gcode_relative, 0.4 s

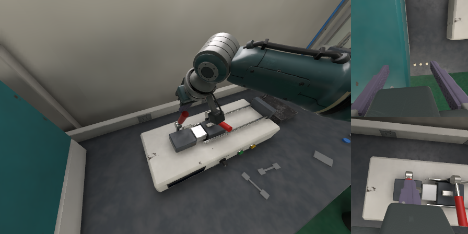R 427 -170 1142, 45 0 -89, 0 -100 0, 0. L 313 274 1363, 0 0 -100, 0 -100 0, 80. Camera 172 -32 1426, 61 -27 -75, -40 -92 0

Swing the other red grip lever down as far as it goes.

T1 G91 G1 X-47.1 Y0.6 Z-37.9 A0.1 B3.8 C0.0 S0.1
